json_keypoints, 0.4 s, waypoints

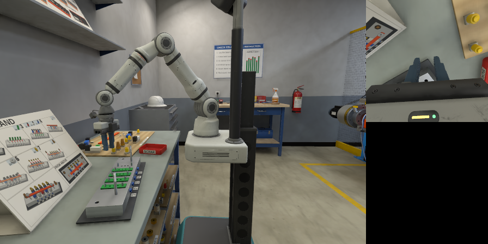R 511 283 84, -1 1 -100, -29 -96 0, 28. Base. Camera 89 1102 347, 9 -98 -18, -100 -9 -2
{"arm": {"points": [512.2, 282.4, 204.5, 518.4, 306.0, 84.6, 504.5, 260.4, 84.4]}, "base": [0.0, 0.0, 0.000]}

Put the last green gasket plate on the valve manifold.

{"arm": {"points": [607.3, 165.8, 201.4, 622.2, 185.1, 81.6, 592.9, 147.5, 81.3]}}
